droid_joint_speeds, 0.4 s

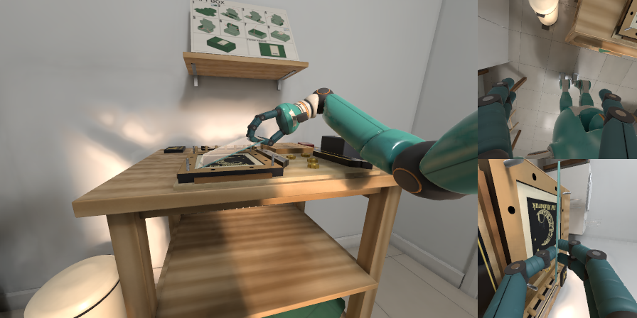R joints 62 42 17 80 96 -100 -62, 585 -240 888, 14 90 -42, 2 42 91, 0, tips 0 -8 144, 12 6 146, -12 4 145. L joints 149 83 -76 120 -50 104 -15, 359 192 1070, 0 0 -100, 0 -100 0, 126, tips 0 75 145, 12 -74 147, -12 -74 147. Torso joints 352. Base. Camera 178 -35 925, 91 -36 -22, -37 -93 0

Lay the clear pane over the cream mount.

[0.05, 0.03, -0.11, -0.02, -0.10, 0.00, 0.18, 1.00, 0.000, 0.000, 0.000, 0.000, 0.000, 0.000, 0.000, 0.000, 0.000, 0.00, 0.00, 0.00, 0.00, 0.00, 0.00, 0.00, 0.00, 0.000, 0.000, 0.000, 0.000, 0.000, 0.000, 0.000, 0.000, 0.000, 0.000, 0.000, 0.000, 0.000]
